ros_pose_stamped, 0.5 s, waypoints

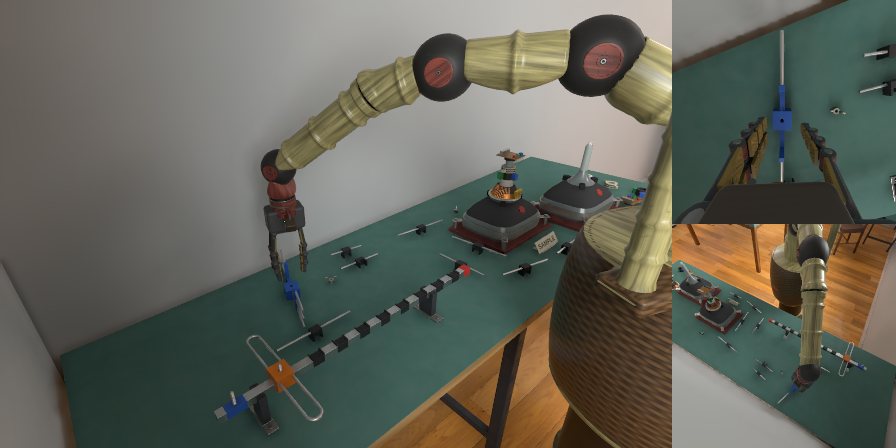R 518 628 850, 0 0 -100, 8 -100 0, 54. Base. Camera -366 716 1432, 86 -21 -47, -26 -96 -5
pose: {position: {x: 0.5176, y: 0.6281, z: 0.8497}, orientation: {x: -0.999, y: -0.041, z: -0.002, w: 0.002}}
gripper: {position: 0.0543}
base: {forward: 0.0000, left: 0.0000, turn_left: 0.000}

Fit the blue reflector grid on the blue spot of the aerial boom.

pose: {position: {x: 0.5186, y: 0.6320, z: 0.8095}, orientation: {x: -1.000, y: -0.018, z: -0.002, w: 0.006}}
